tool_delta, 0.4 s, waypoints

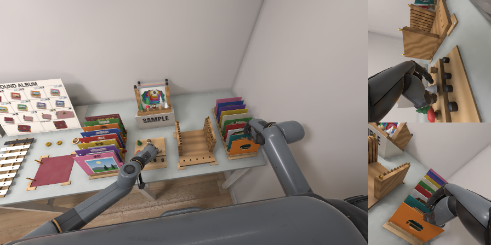R 308 609 351, 0 100 0, -14 0 99, 13, tips 17 32 124, 25 62 125, 6 62 125, -13 40 67. L -187 733 325, -30 76 57, -78 15 -61, 15, tips 17 -25 123, 25 -68 124, 6 -44 75, -13 -40 67. Base. Head -8 55. Camera 776, 0 82 57, 100 0 0

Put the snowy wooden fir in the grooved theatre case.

R500500500t500500500i500500500m500500500r500500501 L500500500500501500494t500494500i500502500m500500500r500500500 B500500500
